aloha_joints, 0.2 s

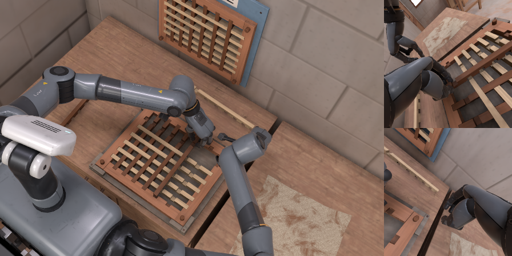R joints 38 63 -53 109 37 -59 59, 618 -228 969, 0 0 -100, 100 2 0, 17, tips 17 30 123, 25 63 124, 6 64 124, -13 40 66. L joints 58 30 -63 90 78 -62 -26, 543 -62 941, -1 10 -100, -3 99 10, 7, tips 16 -35 123, 25 -59 125, 6 -59 124, -14 -43 56. Torso joints 738. Base. Camera -75 -387 2264, 43 24 -87, 59 -81 7
[1.014, 0.528, -1.099, 1.571, 1.367, -1.081, -0.452, 0.08, 0.016, -0.035, 0.123, 0.025, -0.059, 0.125, 0.006, -0.059, 0.124, -0.014, -0.043, 0.056, 0.665, 1.107, -0.932, 1.900, 0.638, -1.038, 1.030, 0.18, 0.017, 0.030, 0.123, 0.025, 0.063, 0.124, 0.006, 0.064, 0.124, -0.013, 0.040, 0.066, 0.738, 0.000, 0.000, 0.000]

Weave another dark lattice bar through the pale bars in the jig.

[1.011, 0.529, -1.098, 1.570, 1.366, -1.077, -0.456, 0.00, 0.022, -0.070, 0.104, 0.023, -0.040, 0.116, 0.006, -0.042, 0.115, -0.013, -0.043, 0.056, 0.664, 1.108, -0.932, 1.899, 0.639, -1.035, 1.029, 0.18, 0.017, 0.029, 0.123, 0.025, 0.064, 0.124, 0.006, 0.063, 0.124, -0.013, 0.040, 0.066, 0.738, 0.000, 0.000, 0.000]
